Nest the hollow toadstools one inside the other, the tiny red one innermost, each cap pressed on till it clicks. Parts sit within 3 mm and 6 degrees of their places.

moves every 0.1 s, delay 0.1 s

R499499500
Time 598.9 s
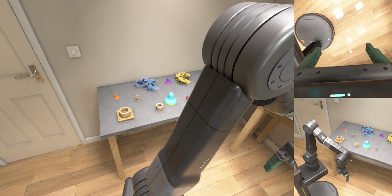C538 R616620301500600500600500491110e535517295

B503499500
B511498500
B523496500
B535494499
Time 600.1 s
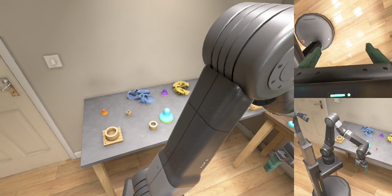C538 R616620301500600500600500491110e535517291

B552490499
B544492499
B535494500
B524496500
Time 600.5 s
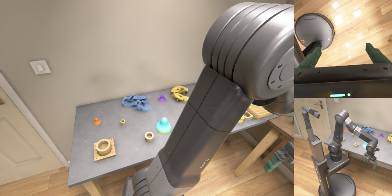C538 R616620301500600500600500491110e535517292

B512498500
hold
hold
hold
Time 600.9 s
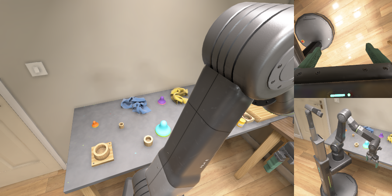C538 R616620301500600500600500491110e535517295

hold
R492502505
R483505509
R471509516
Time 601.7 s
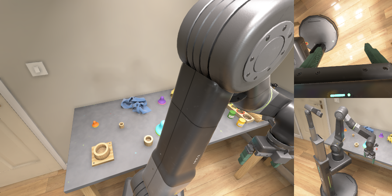C538 R599626312500600500600500491097e526514295

R455515526500500500494
R455515527
R456515527501500501494
R456516526
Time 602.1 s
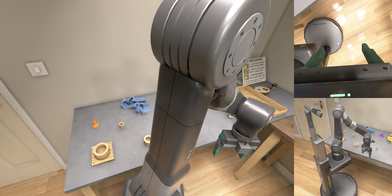C538 R580633323501600499600499491085e518513295

R456516526501500500495
R455515527
R455515527
R456516526
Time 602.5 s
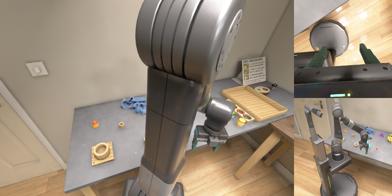C538 R561640334501600500600499491080e513513295

R456516526
R456516527
R456516527500500501497
R456515527
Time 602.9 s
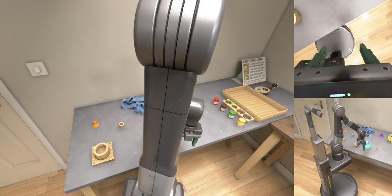C538 R542647346501600500600499491080e511513301

R455515527
R455516527
R456516527
R456517527
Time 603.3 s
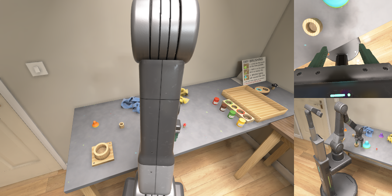C538 R523654357501600499600499491077e507515312

R457518527
R462520524
R469521520
R480518513
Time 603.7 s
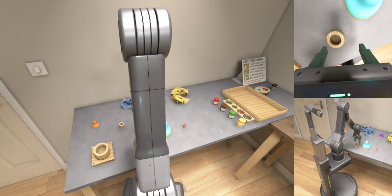C538 R506662367501600499600499491077e499520325

R490514507
R496508502
hold
hold
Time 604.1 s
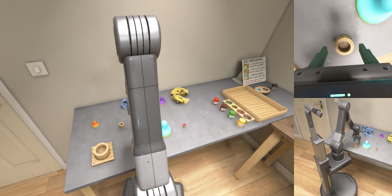C538 R502667370500600499600500491077e494524333

hold
hold
hold
R501499499
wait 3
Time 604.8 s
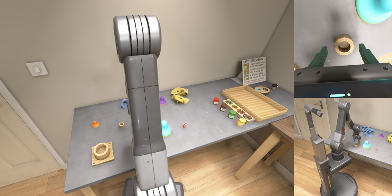C538 R502667370500600500600500491077e494524333

R501505497
R502510495501500500500
R501511495
R500508497
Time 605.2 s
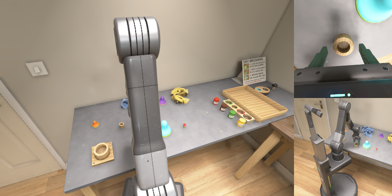C538 R502670368500600500600500491077e494525335

R500505499
hold
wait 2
R501499499500500500465
hold
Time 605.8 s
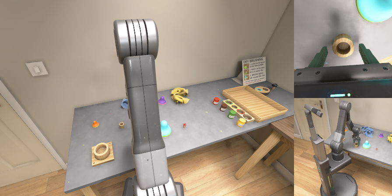C538 R502672368500600500600500491077e493526338

hold
hold
hold
hold
hold
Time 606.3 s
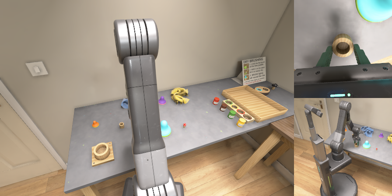C538 R503672368500600500600500491053e493526337

hold
R499496499
R497488499
R488481496
R474476492
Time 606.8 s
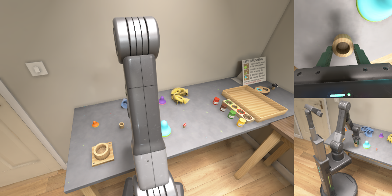C538 R501668368500600500600500491053e493525335

R462476488500499500500
R454480486500497500500
R451484485499496500500
R450487485499496501500
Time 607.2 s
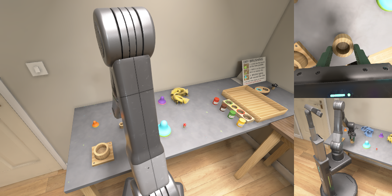C538 R485659363501600501600499493053e489519321

R450488485500496501500
R450489485500496501500
R449489485499496501500
R449489485499496501500
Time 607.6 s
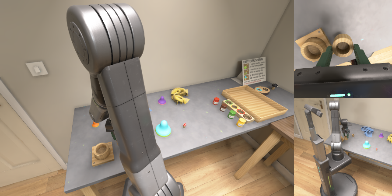C538 R463654357501600501600499499053e483518312

R452491486
R456495487
R465500490500499501500
R478505493
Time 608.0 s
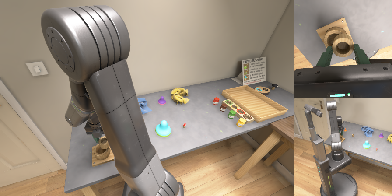C538 R443651351501600500600499502053e477518307

R490506497
R497503499
hold
hold
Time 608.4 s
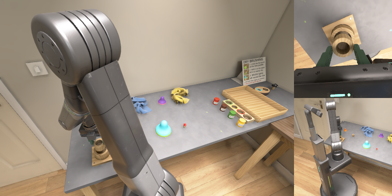C538 R439653350500600500600500503053e473519307

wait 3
R502500501
hold
R501499500
hold
R501500499
R500506499
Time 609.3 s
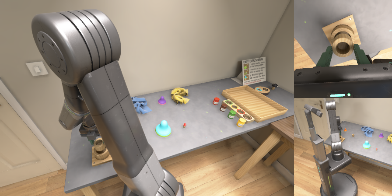C538 R439653350500600500600500503053e473519308

R500511499
R500513499
R501513500
R501516500
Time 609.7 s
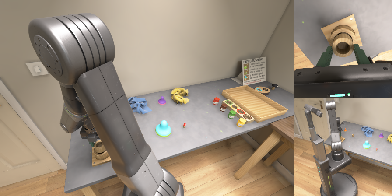C538 R439658350500600500600500503053e470521309

R501517500
R501515499
R501510500
R501505500
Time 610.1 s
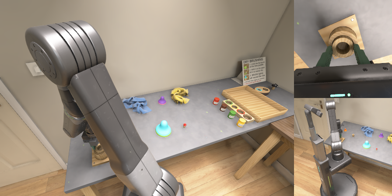C538 R439665349500600500600500503053e464524313

hold
hold
hold
R501499500500500500514
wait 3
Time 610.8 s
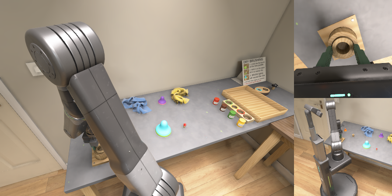C538 R439666350500600500600500503053e463525314

hold
hold
R501496500
R501489501
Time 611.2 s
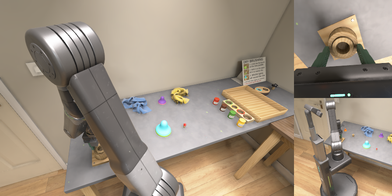C538 R439665350500600500600500503067e463525314

R505485509
R510485523500500500497
R515489536
R518494544
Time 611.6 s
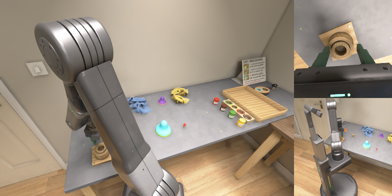C538 R442660356500600500600500503067e468523314

R521498548500500500500
R521501550500500500492
R521504550
R521507549
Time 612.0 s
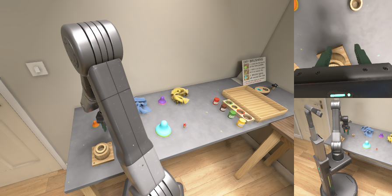C538 R450659377500600499600500503056e471526325

R519511545
R516516539
R512518528
R507516514
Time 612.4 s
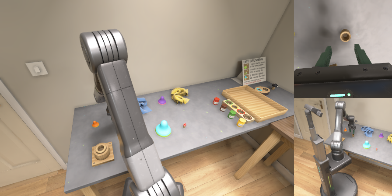C538 R457665395500600499600500503056e472533339

R503510504
R501504500
hold
hold
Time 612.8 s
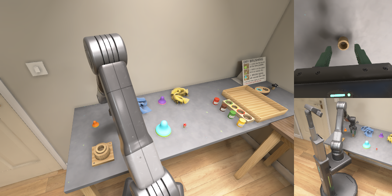C538 R458669398500600499600500503056e471536344

hold
hold
hold
R500498498
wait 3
R501505499
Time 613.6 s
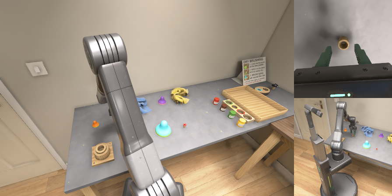C538 R458669398500600500600500503056e471536344

R501510499
R501510499
R501507500
R501504500
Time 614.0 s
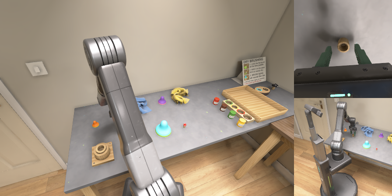C538 R458672398500600499600500503056e470538346

hold
hold
hold
R501499498501500500464
hold
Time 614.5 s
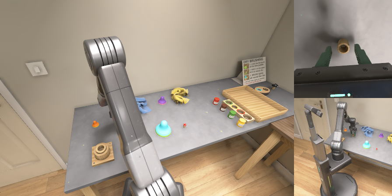C538 R458673398500600500600500503056e470539346

hold
hold
hold
hold
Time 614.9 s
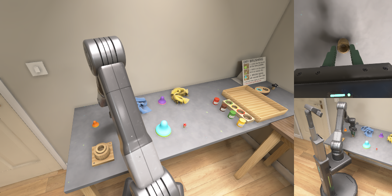C538 R458673398500600500600500503030e470538346

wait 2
R500495499
R500488497
R496479488
R491473475
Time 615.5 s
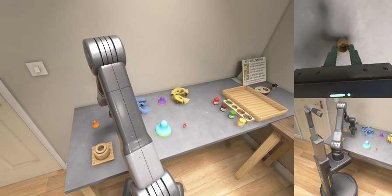C538 R458671397500600500600500503029e470537345

R487473464
R484476457
R482480454
R482482453
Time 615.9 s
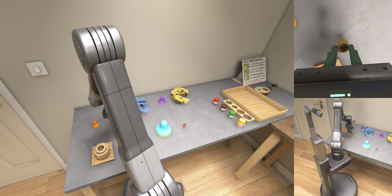C538 R452661384500600501600500503029e472528331

R482483453
R482484453
R483487455
R485491459
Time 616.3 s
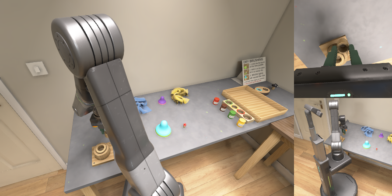C538 R444653364500600501600500503029e474521315

R488497468
R493503480
R497505490
hold
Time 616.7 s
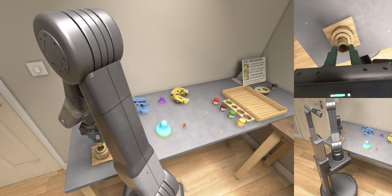C538 R439652350500600501600500503029e474519307

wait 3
R501500500
R501500501
R501500501
hold
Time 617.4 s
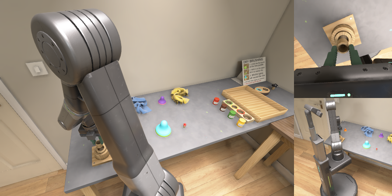C538 R439653350500600500600500503029e473519307

hold
R501506499500500499500
R502511499
R501513500501500499500
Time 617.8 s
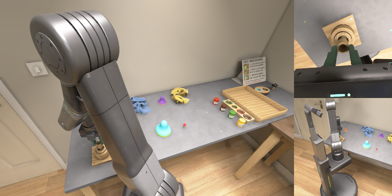C538 R439655350501600500600499503029e472520308

R501512500
R501514499
R501514499
R501512500
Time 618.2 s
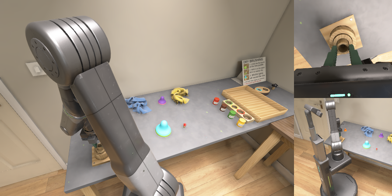C538 R439660350502600501600498503029e468522311

R501509500
hold
hold
hold
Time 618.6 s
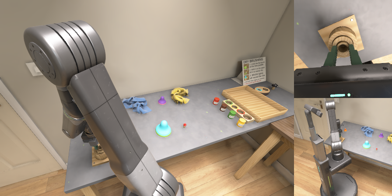C538 R439664350502600501600498503029e464524313

hold
R501500500500500500514
hold
hold
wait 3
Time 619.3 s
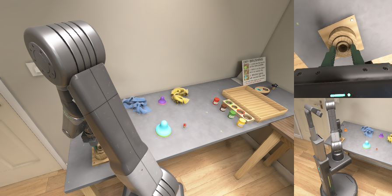C538 R439664350502600501600498503043e464524313

R501498500
R502491500
R505483501
R517479505
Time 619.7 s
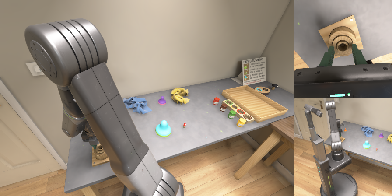C538 R439661350502600501600498503043e466523312

R530478511
R541482516
R548488518
R551493519
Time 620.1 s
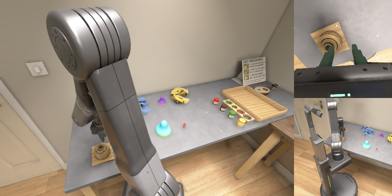C538 R453653355501600501600499503043e477519309

R552495520
R552497520
R552498520500500500500
R552499519
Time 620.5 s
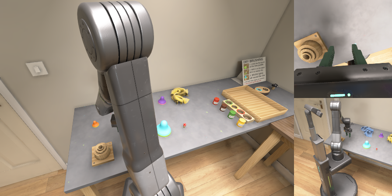C538 R474651364501600501600499503043e487517312

R552499520
R552499520
R552498520
R552499520500499500500
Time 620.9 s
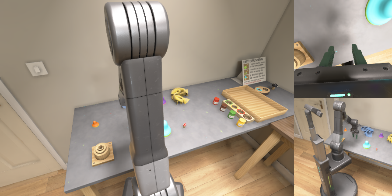C538 R496651372500600501600500503043e495517317

R552499520
R552500520
R551501519
R551502519
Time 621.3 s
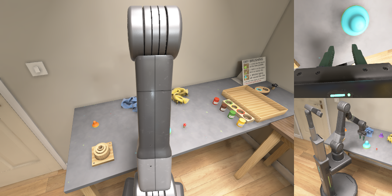C538 R518650381499600500600501504043e503519323

R552503520
R552505520
R551508520500500500500
R550512520
